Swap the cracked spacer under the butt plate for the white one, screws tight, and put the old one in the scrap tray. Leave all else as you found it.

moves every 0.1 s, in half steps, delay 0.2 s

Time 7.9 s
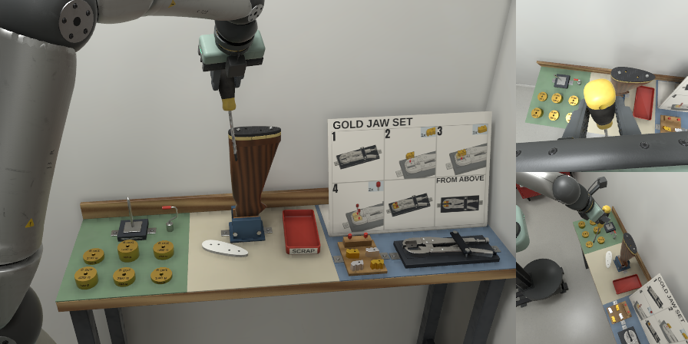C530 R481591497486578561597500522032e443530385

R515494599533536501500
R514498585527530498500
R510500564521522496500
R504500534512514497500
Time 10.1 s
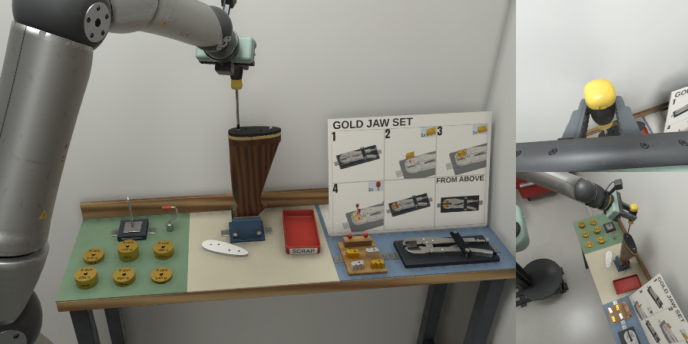C530 R485593523515556582598500482032e444533395

R499506502500468500500
R499506502499462502500e577530485
R499506502500460500500
R497506500500460500500
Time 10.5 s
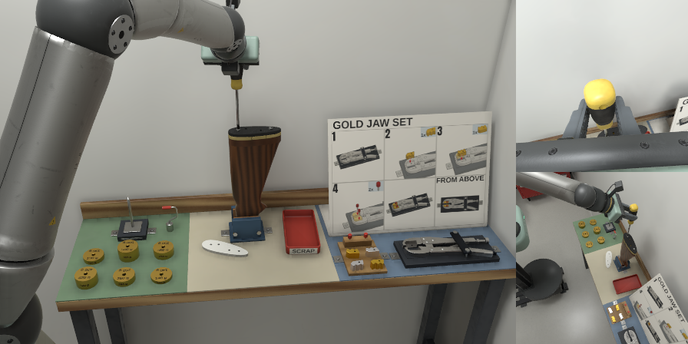C530 R485593523500556583600500500032e454537392

R497506500500460500500
R497506500500460500500
R497506500500460500500
R497506500500460500500
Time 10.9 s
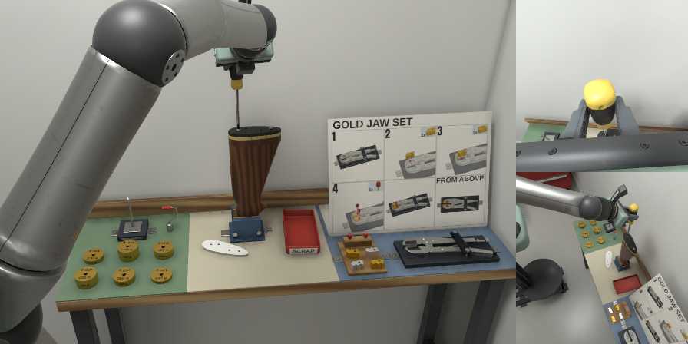C530 R484593522475556579595500530032e466544393

R497506500501460498500
R497506500503460500500
R497504500502460501500
R496504502502460501500
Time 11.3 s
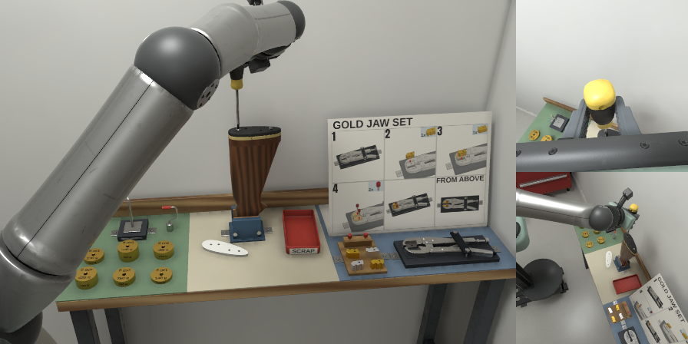C530 R484593522453557568582500557032e475554400

R496504502503460500500
R496504499503460500500
R497504500502464501500
R497506500502478501500
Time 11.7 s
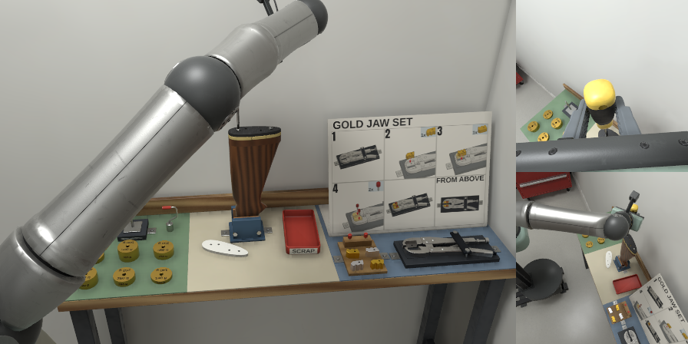C530 R483593522435557551562500578032e478567412

hold
hold
hold
R499488504500502500500
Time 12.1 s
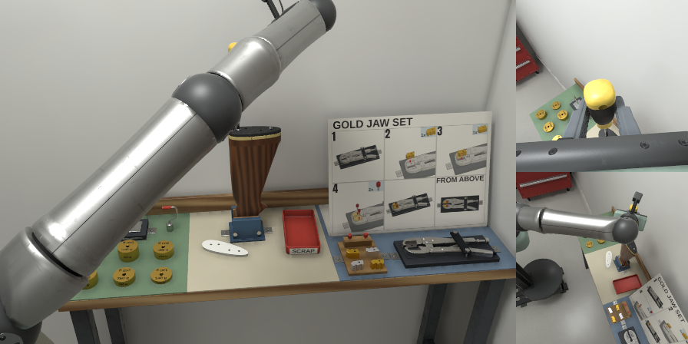C530 R483593521431556545554500584032e478573418

R502474504500510500500
R512474504502526501500
R525488504502540501500
R533496506500548500500e498440429
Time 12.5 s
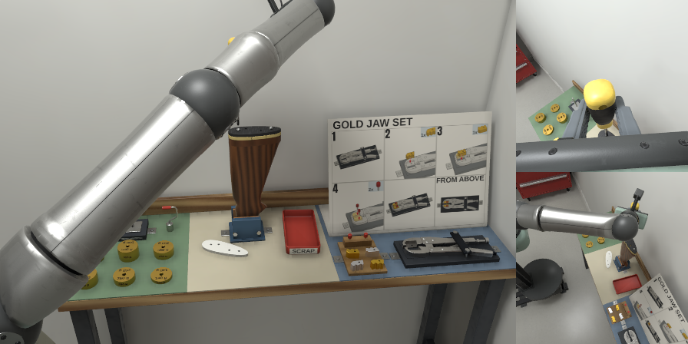C530 R484589522435556551562500579032e478568414

R533498506500550500500
R535498505500550500500
R535498505500550500500
R536498503500550500500
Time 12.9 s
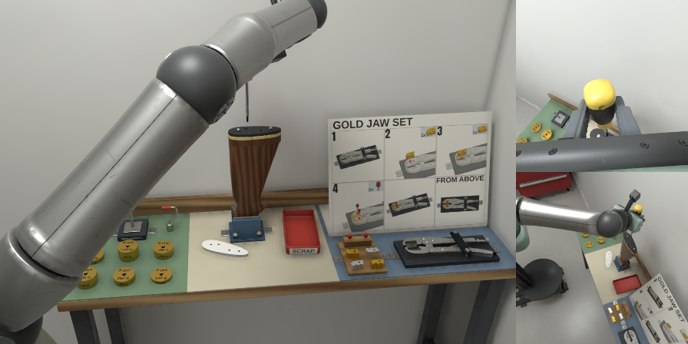C530 R491589524457556571586500551032e476556401

R534496502500550500500
R534496502500550497500
R534498502498548499500
R530498501500542500500
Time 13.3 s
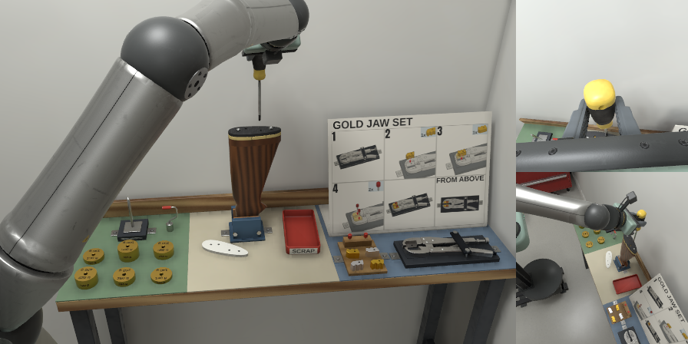C530 R499588525487556582599500516032e467546396

R526498500500536500500
R514498498500522500500
R503498500
hold
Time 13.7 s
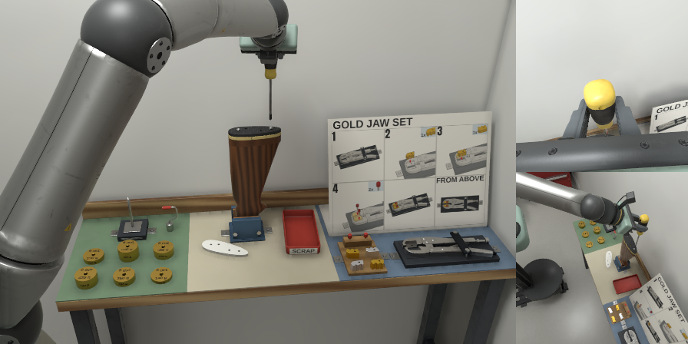C530 R504588525508556583600500490032e458541397

hold
hold
hold
R498508499498504499500
R500516497497506500500
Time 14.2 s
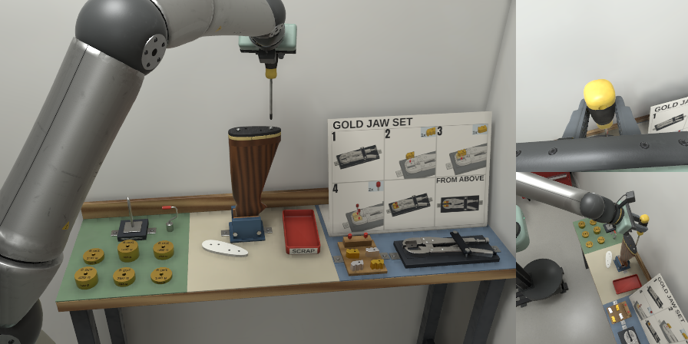C530 R504588525508556582599500490032e458541397

R500516497
R501514498
R500510500
R499508502
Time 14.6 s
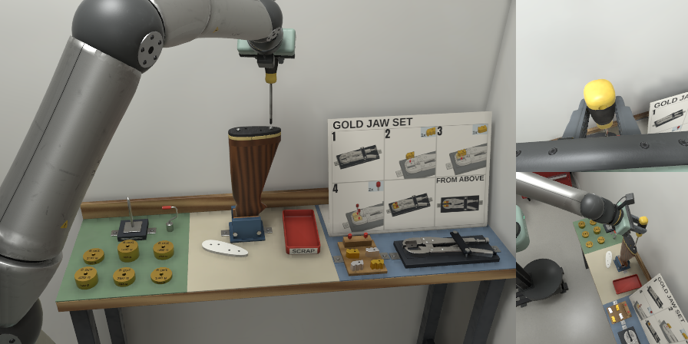C530 R504591524510557582599500487032e457541397

R500510500
R500510500
R500506500
hold
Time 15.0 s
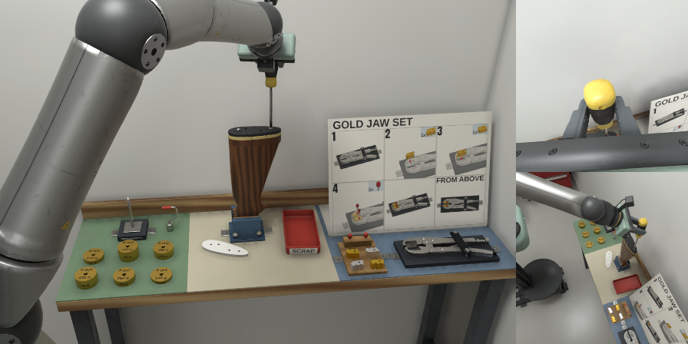C530 R504593524510557582599500487032e458541397

R500504500
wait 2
R499506502500486500500
R499506502500472500500e549528490
R499506502499466502500
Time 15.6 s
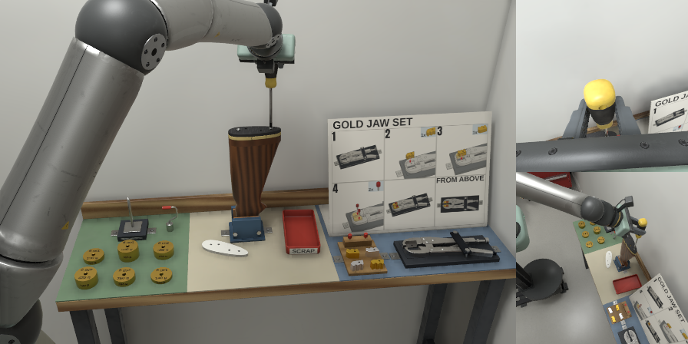C530 R504593524508557582600499491032e460542397

R499504502499466502500
R496504502500466500500
R497504500500464500500
R497504500500464500500
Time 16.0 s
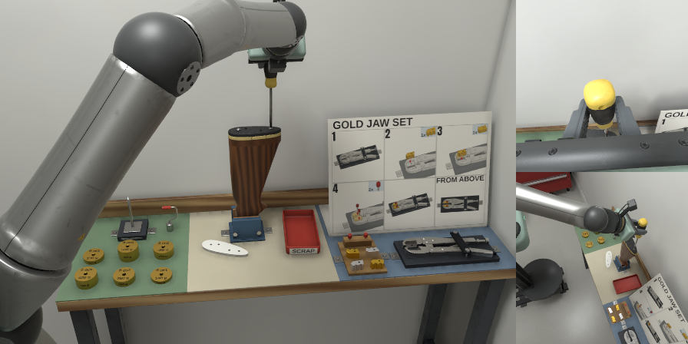C530 R503593524487558581599500516032e470549397

R497504500502466501500
R497504500503466500500
R496504502503464500500
R496504502502464501500
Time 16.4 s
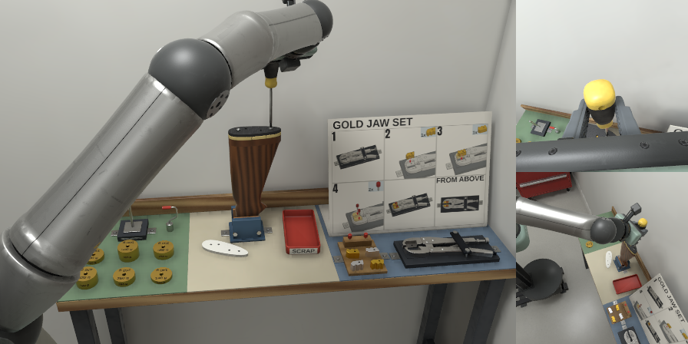C530 R503593524466558574591500541032e477558402

R496504502502466501500
R496504502502466501500
R497504500502468501500
R497504500502480501500
